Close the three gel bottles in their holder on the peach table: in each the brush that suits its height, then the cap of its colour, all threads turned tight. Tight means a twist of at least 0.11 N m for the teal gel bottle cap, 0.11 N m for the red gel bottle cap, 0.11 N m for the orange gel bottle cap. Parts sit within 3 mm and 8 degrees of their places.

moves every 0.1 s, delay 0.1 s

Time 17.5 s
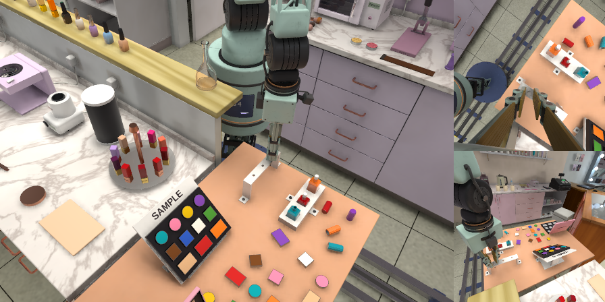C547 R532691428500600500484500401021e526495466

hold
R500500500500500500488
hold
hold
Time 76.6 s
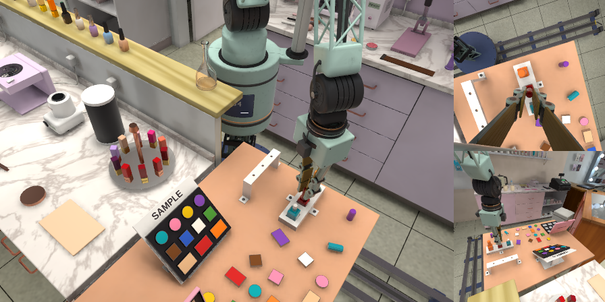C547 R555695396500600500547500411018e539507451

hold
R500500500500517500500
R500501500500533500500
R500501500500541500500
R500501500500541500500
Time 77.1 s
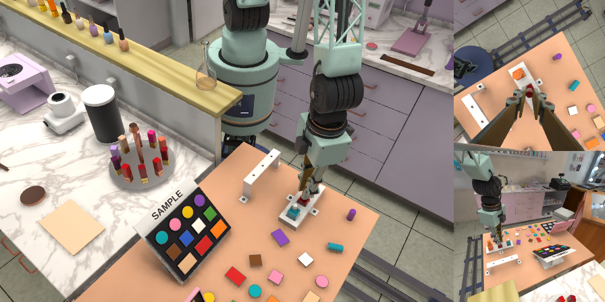C547 R555695396500600500510500401018e539507451

R500502500500541500500
R500502500500540500500
R500502500500540500500
R500502500500541500500
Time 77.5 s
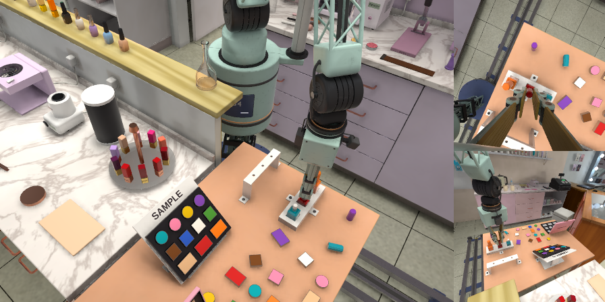C547 R555696396500600500453500412018e539507451

R500502500500541500500
R500502500500541500500
R500502500500541500500
R500502500500541500500
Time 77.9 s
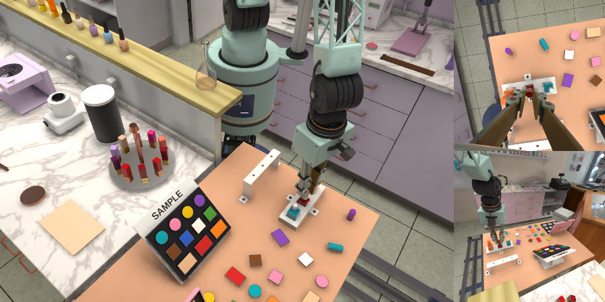C547 R555696396500600500411500454018e539507451

R500502500500541500500
R500502500500540500500
R500502500500540500500
R500502500500541500500
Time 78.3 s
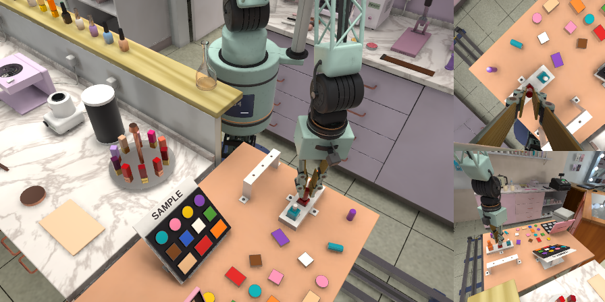C547 R555696396500600500401500511018e540508451

R500502500500541500500
R500502500500541500500
R500502500500541500500
R500502500500540499500
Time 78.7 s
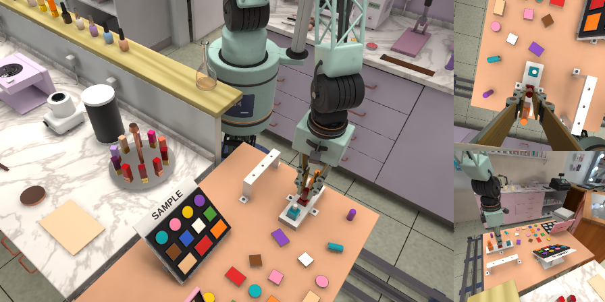C547 R555696396500600500424500565018e540508451

R500502500500540500500
R499502500500541500500
R500502500500541500500
R499502500500541499500
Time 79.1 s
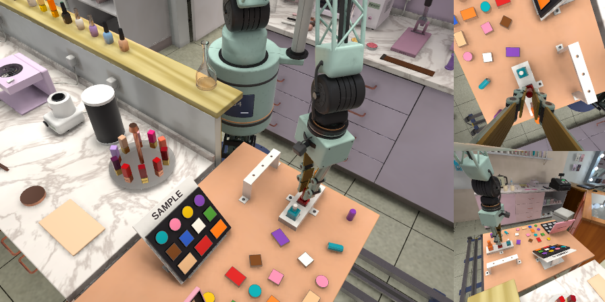C547 R555696396500600500474500596018e540508451

R500502500500541499500
R500502500500541500500
R500502500500540501500
R500502500500540500500
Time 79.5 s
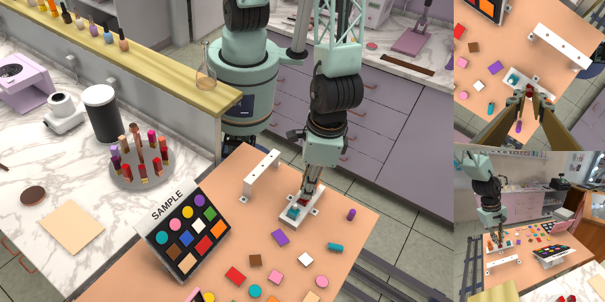C547 R555696396500600500532500595018e540508450

R500502500500541500500
R499502500500541500500
R499502500500541500500
R500502500499538500500
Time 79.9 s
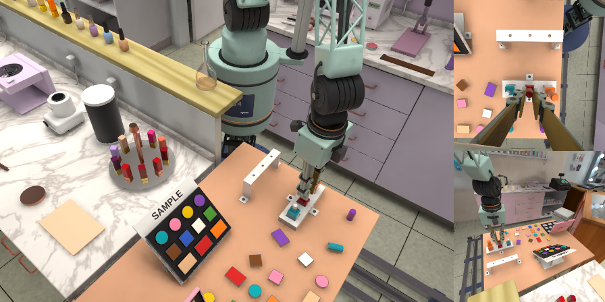C547 R555696396500600500580500560018e540508450

R500502500500524500500
hold
R499502500500501500500
hold
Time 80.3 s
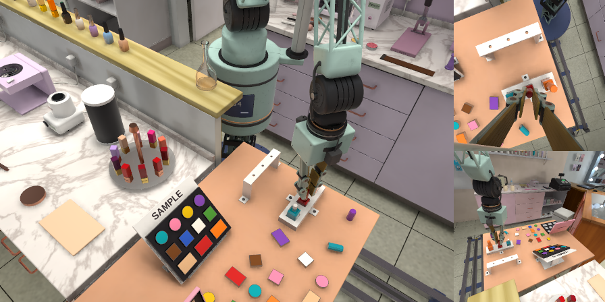C547 R555696396500600500591500541018e540508450

hold
R500502500500500500510
R500502500500500500509
R500502500500499500500
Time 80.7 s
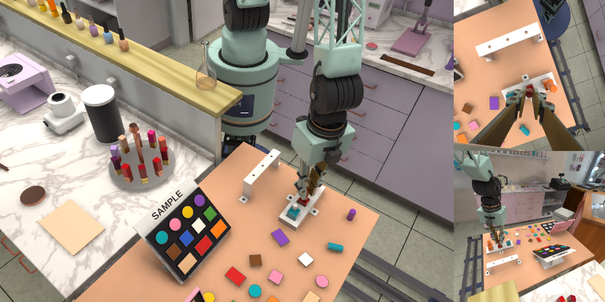C547 R555696396500600500591500541023e540508450

hold
hold
hold
hold
R500500500500483500500
